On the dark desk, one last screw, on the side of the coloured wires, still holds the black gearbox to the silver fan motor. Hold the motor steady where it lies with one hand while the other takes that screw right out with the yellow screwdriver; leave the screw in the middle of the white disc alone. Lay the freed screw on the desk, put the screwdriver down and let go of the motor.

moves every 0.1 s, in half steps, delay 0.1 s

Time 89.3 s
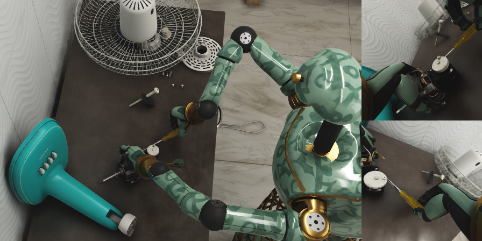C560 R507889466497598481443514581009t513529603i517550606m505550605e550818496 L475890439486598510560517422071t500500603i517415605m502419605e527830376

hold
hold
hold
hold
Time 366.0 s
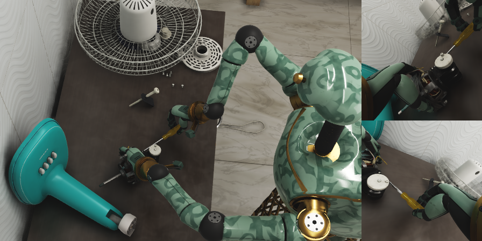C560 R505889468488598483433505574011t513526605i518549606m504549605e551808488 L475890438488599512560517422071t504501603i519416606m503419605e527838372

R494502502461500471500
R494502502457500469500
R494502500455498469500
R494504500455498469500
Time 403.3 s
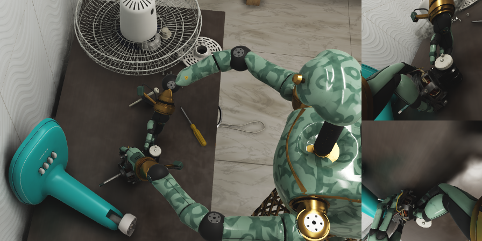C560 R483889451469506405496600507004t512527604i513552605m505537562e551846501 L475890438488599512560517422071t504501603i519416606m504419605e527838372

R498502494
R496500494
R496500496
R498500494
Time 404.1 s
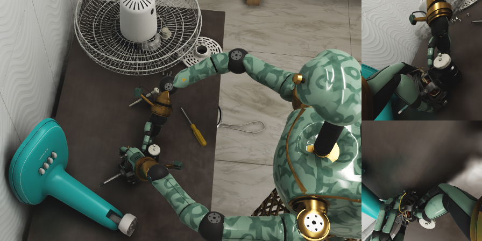C560 R481889449469506405496600507005t512527604i513552605m505537562e550847499 L475890438488599512560517422071t504501603i519416606m504419605e527838372

R500500496
hold
hold
hold
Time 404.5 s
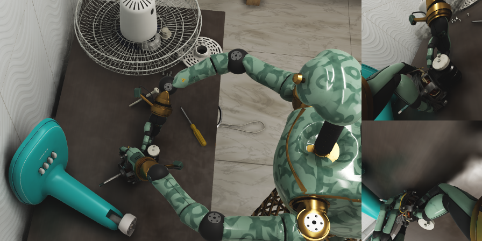C560 R481889449469506405496600507004t512527604i513552605m505537562e549847499 L475890438488599512560517422071t503501603i519416606m504419605e527838372

Ri499500500
hold
hold
R500500494
hold
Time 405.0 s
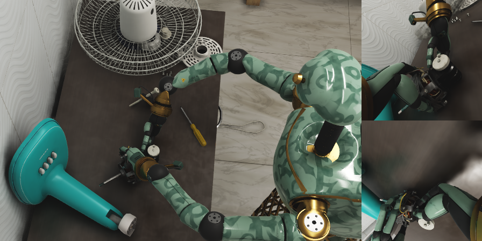C560 R481889449469506405496600507005t512527604i513552605m505537562e549847499 L475890438488599512560517422071t503501603i519416606m504419605e527838372

R498498494
R498498492
hold
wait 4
Ri500500501
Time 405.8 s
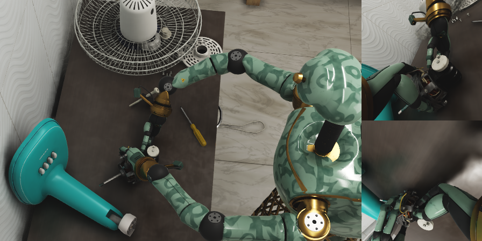C560 R481889449469506405496600508005t512527604i513552605m505537562e549847499 L475890438488599512560517422071t503501603i519416606m504419605e527838372

R500498494
R502496494
hold
hold
Ri500499499
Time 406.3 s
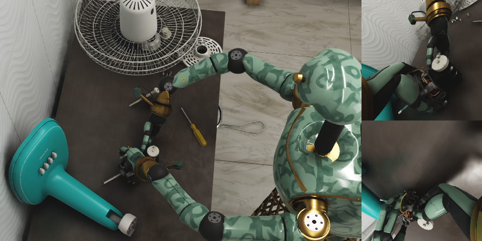C560 R481889449469506405496600508005t512527604i513552606m505537562e549847499 L475890438488599512560517422071t503501603i519416606m504419605e527838372

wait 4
Ri500498499
Rt500504500i500495500
R500498496t500505500i501495500
Ri501494500
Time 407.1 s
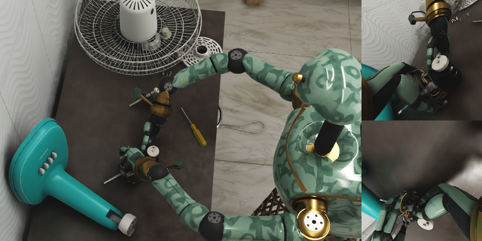C560 R481889449469506405496600508003t513529604i513552606m505537562e549847499 L475890438488599512560517422071t504501603i519416606m504419605e527838371

Rt500504500i501492499
Rt500504500i501491499
Rt500503500i501491498
Rt500504498
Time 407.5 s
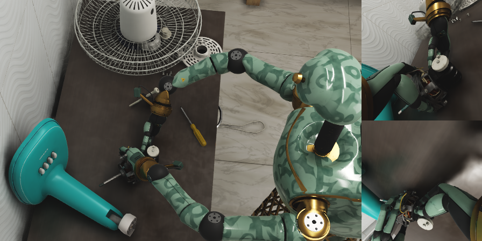C560 R481889450469506405496600508000t513533605i513550607m505537562e549847499 L475890438488599512560517422071t504501603i519416606m504419605e527838372

Rt501509496i502487495m500500498
Rt501513494i503483493m500500497
Rt501512495
Rm500500497
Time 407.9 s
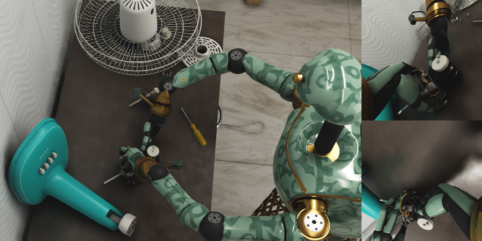C560 R481889450469506405496600508000t513535603i513548606m505537560e549847499 L475890438488599512560517422071t504501603i519416606m504419605e527838372

Ri503484494
R502498490t499504499i501491497m500500497
Rt499502500i501492498
hold
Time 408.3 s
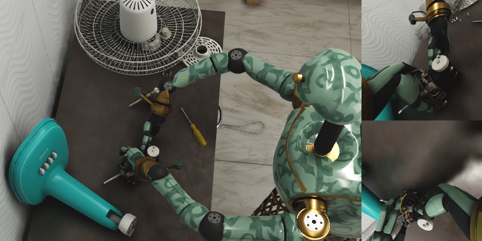C560 R481889450468506405496600508000t514536603i513547606m505537557e549847499 L475890438488599512560517422071t503501603i519416606m504419605e527838371

R502498492t499503499i501494498
Rt500502499i500498499
R502498494t500500499i500501500m500500501
R502498496t500498500i500502500
Rt500497500i500502500
R504498496506500498500t500496500i500503499
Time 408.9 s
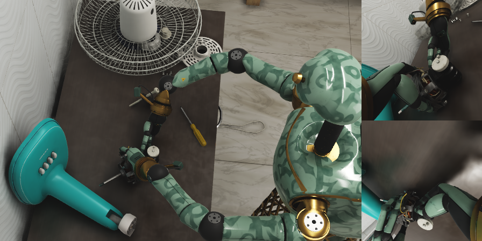C560 R481889450469506405496600507000t514534603i513550606m505537557e549847499 L475890438488599512560517422071t503501603i519416606m504419605e527838371

R504498494512500496500
R502498494512502496500t500499500
R502498496510502496500
R502500496
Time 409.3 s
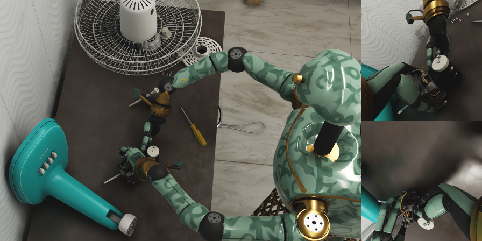C560 R481888449468513406498599514001t514531603i513552605m505537557e549844499 L475890438488599512560517422071t503501603i519416606m504419605e527838372

R502500496
R502500496
Ri499502501
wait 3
Rt499501501i500495500m500499506
Ri501494500
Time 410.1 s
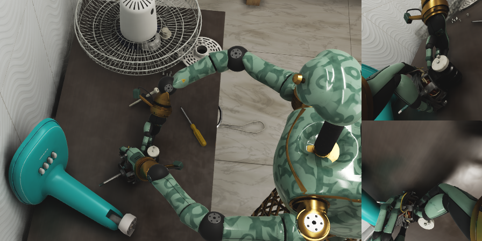C560 R481888449468515406499599516001t514531603i513552606m505537557e548843499 L475890438488599512560517422071t503501603i519416606m504419605e527838372

Rt499502501i501493500m500500504
Rt500504500i501497499
Rt500505500i500498499
Rt500503499i501492498
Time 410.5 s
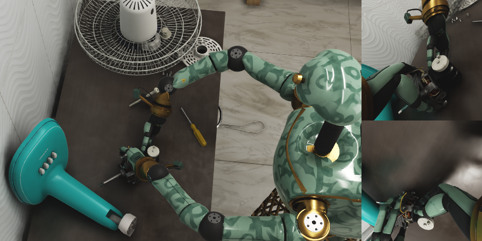C560 R481889449468515406499599516000t513532605i513549607m505536562e548843499 L475890438488599512560517422071t503501603i519416606m504419605e527838372

Rt500504498i501490497m500500498
Rm500500497
hold
Ri501492498m500500497
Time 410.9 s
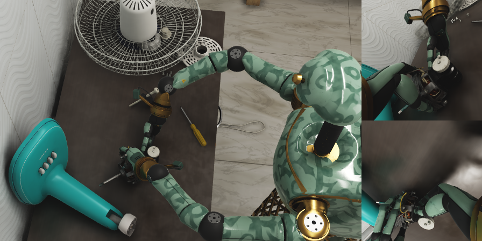C560 R481889449468515406499599516000t513532605i513547606m505537561e548843499 L475890438488599512560517422071t503501603i519416606m504419605e527838372

hold
hold
R502498498
R504498498
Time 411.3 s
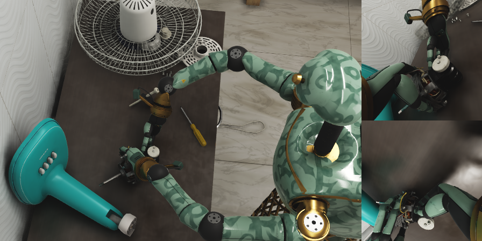C560 R481889449468515406499599516000t513532604i513548607m505537558e548843499 L475890438488599512560517422071t503501603i519416606m504419605e527838372

R506498500
R506498502
R506498502
R506498502
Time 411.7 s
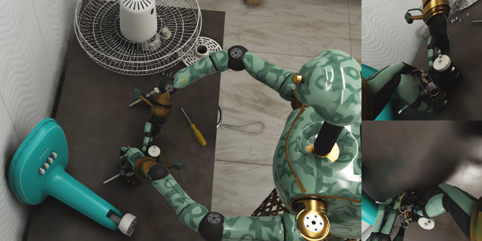C560 R482889449468515406499599516000t513532604i513547607m505537558e549843499 L475890438488599512560517422071t503501603i519416606m504419605e527838372

hold
R502500498i501495498
hold
hold
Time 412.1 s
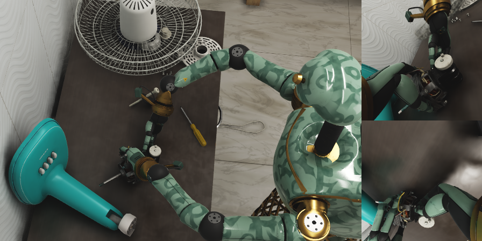C560 R483889450468515406499599516000t513534604i514542605m505537558e550843500 L475890438488599512560517422071t503501603i519416606m504419605e527838372

hold
R502502498496500502500
R502502500492500504500t500501500i500499500m500500501
R502502502490500504500t500496500i499505500m500500503
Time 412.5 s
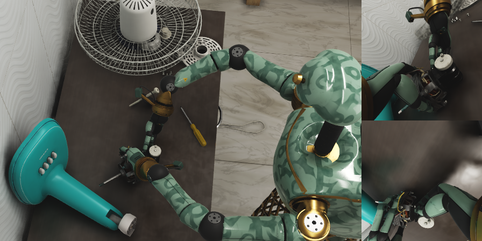C560 R483889450468514406498599515000t513534604i514543605m505537558e550844500 L475890438488599512560517422071t503501603i519416606m504419605e527838372

R502500500488498504500t500494500i499508500m500500504
Rt500494501i499508500m500500504
R498500496i499508499
R496502494t500498500i499505499
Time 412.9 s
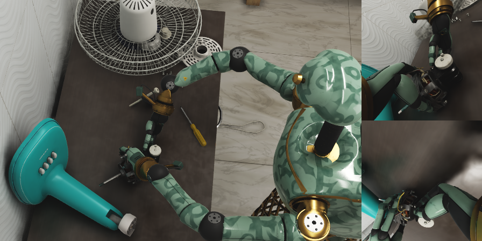C560 R483889450469506405496600508001t513529604i513548606m505536561e551847501 L475890438488599512560517422071t503501603i519416606m504419605e527838372

R496500494i500501500
R498500494
R498500494
R496500492
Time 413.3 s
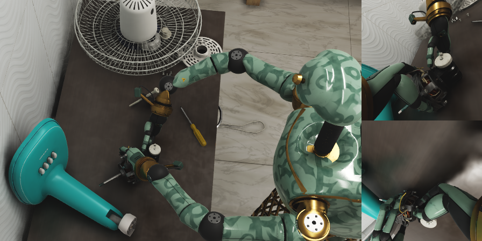C560 R481889450469506405496600508005t513527604i513552605m506537563e550847499 L475890438488599512560517422071t503501603i519416606m504419605e527838372

hold
R498498494
R496498492
hold
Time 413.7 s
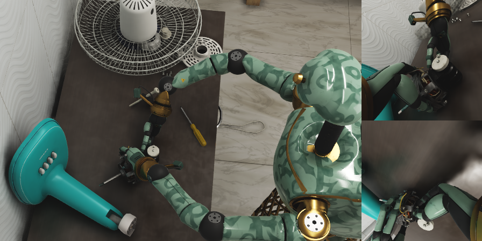C560 R481889449469506405496600508005t513527604i513552605m506537563e549847499 L475890438488599512560517422071t503501603i519416606m504419605e527838372

R498498494498502502500
R500498494
R500498496
R502498498
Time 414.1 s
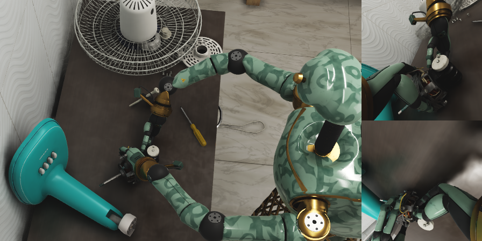C560 R481889449468506405496600507005t513527604i513552605m506537563e549847499 L475890438488599512560517422071t503501603i519416606m503419605e527838372

R504498500i500499500
R504500504
R504500506
R506500508
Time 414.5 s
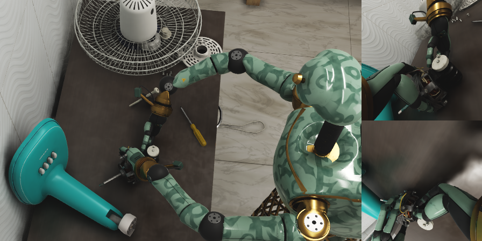C560 R481889449468505405496600507005t513527604i513552606m506537563e550847499 L475890438488599512560517422071t504501603i519416606m504419605e527838372

R506498510
R506498510i500501500
R504498510
hold
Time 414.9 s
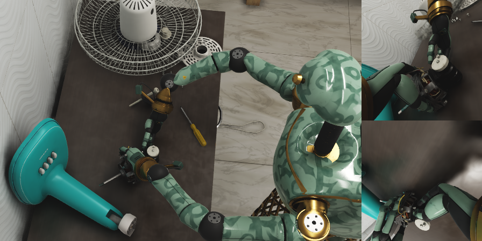C560 R482889452468505405496600507004t513527604i513551605m506537563e551847501 L475890438488599512560517422071t504501603i519416606m504419605e527838372

hold
hold
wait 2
R506498508
R507494518
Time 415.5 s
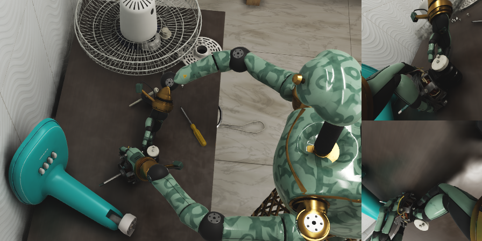C560 R482889453468505405496600507005t513527604i513552605m506537563e551847501 L475890438488599512560517422071t504501603i519416606m504419605e527838372

R509488528502500498500
R511482536504502496500
R515478537510506490500
R517474533517508485500
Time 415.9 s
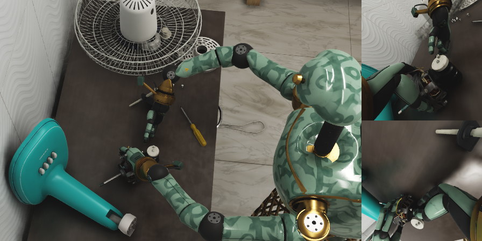C560 R483886459468507406497600509005t513527604i513552605m506537563e553845504 L475890438488599512560517422071t504501603i519416606m504419605e527838372

R517470527523512481500
R519468523525514479500
R519468523525514479500
R517470523525512479500
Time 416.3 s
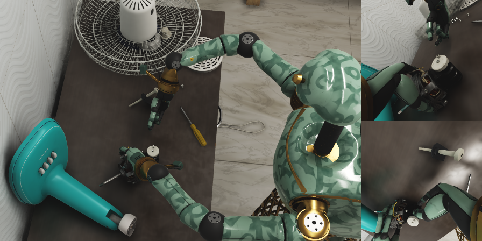C560 R487880466462526411512596523005t513527604i513552605m506537563e556836507 L475890438488599512560517422071t504501603i519416606m504419605e527838372

R519474519523512479500
R524478513523514479500
R528484503525514479500
R532490495525512479500
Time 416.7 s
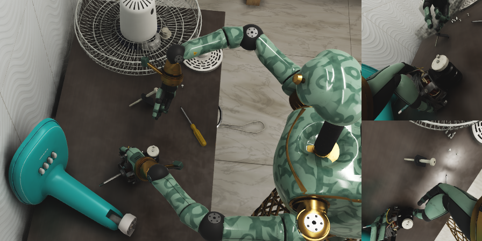C560 R491875471459548422530587538005t513527604i513552605m506537563e557828506 L475890438488599512560517422071t504501603i519416606m504419605e527838372

R534496489525512479500
R534498487525514477500
R534498489525514477500
R534498489523514479500
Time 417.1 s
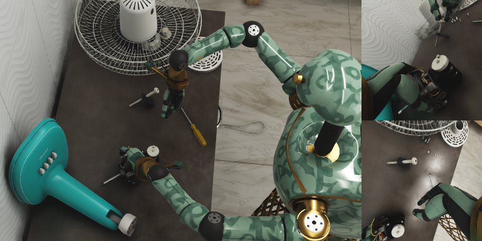C560 R498874470462568438548573549005t513527604i513552605m506537563e556821503 L475890438488599512560517422071t504501603i519416606m504419605e527838372

R534498487523514479500
R534498487525512479500
R534498489525512479500
R534498489525514479500
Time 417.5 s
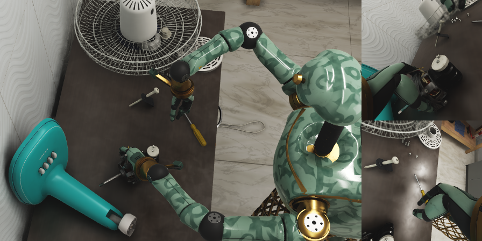C560 R506874469468584455564554555005t513527604i513552605m506537563e553816498 L475890438488599512560517422071t504501603i519416606m504419605e527838372

R534498489523514479500
R534498489523514479500
R534500489523514477500
R532500487525514477500
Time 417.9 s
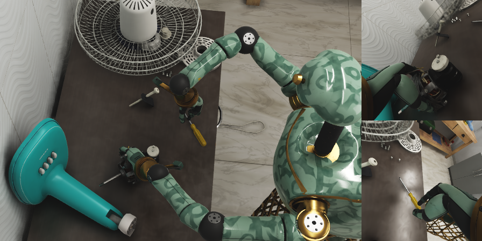C560 R513874467479594475577532555005t513527604i513552605m506537563e550813492 L475890438488599512560517422071t504501603i519416606m504419605e527838372

R532500489525512479500
R532504489523512479500
R528518491519512483500
R520534493514508486500
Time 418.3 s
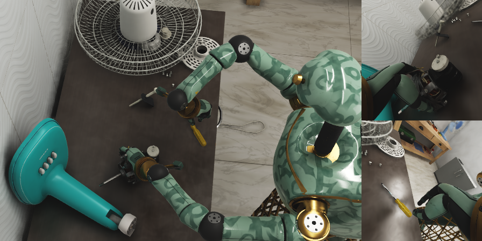C560 R521875466493600494586508551005t513527604i513552605m506537563e546813484 L475890438488599512560517422071t504501603i519416606m504419605e527838372

R512540496508504492500
R506536498
R504522500
hold
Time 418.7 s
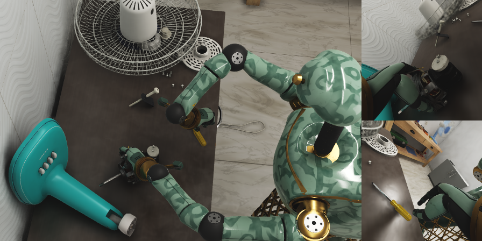C560 R524882465500600502588499548005t513527604i513552605m506537563e543818481 L475890438488599512560517422071t504501603i519416606m504419605e527838372

hold
hold
Rt500499500i500502500
Rt500491502i500511502m499501508
Rt500478502i500523502m498510527
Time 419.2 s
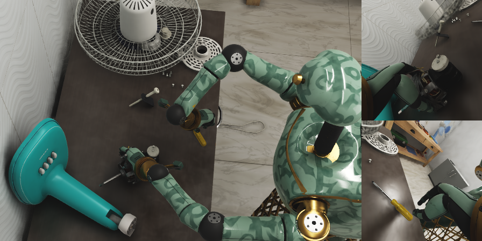C560 R524883465500600502588500548006t513526604i513553606m505537563e543818481 L475890438488599512560517422071t504501603i519416606m504419605e527838372

Rt500469500i503530499m497535539
Rt500471497i503526496m498546532
Ri504515497m500541516
Ri503507498m501524502
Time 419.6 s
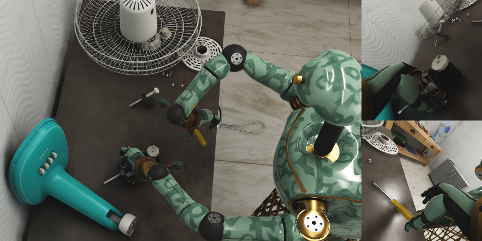C560 R524883465500600502588500548072t513495605i515585605m502573605e543818481 L475890438488599512560517422071t504501603i519416606m504419605e527838372

Rm501511499
hold
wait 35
R500502500t500502501i500498501m500498500
R500508500t500514501i500487501m500490500
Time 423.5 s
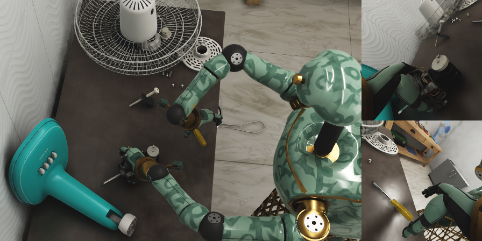C560 R524883465500600502588500548081t512490603i518589604m504590605e543818481 L475890438488599512560517422071t504501603i519416606m504419605e527838372

R502514500t500517501i500485501m500487500
R502524498500502500500i500488500m500487500
R502532498t500511500i500489500m500488500
R500536500t500512500i500488500m500488500
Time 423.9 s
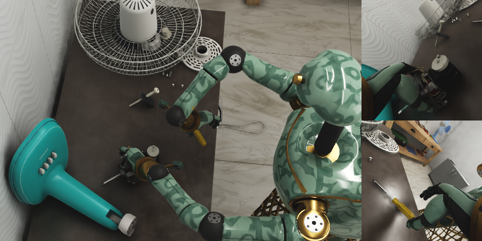C560 R524886465500600502588499547059t513505604i518575605m504577605e542820481 L475890438488599512560517422071t504501603i519416606m504419605e527838372

R502536500t500507500i500489500m500488500
R502532498t500505500i500495500m500495500
R502526500500502500500t500503500i500497500m500495500
R500522500t500504500i500496500m500499500
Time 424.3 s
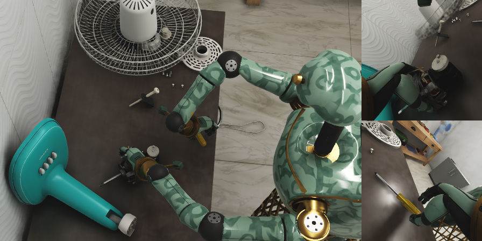C560 R524894465500600502588499547037t513514604i518563605m504564605e540824480 L475890438488599512560517422071t504501603i519416606m504419605e527838372

R502518500t501518496i500487497m500494499
R502512500t501505499i500497499m500498500
R502508500t500497500i500504500m500500501
Rm500502501
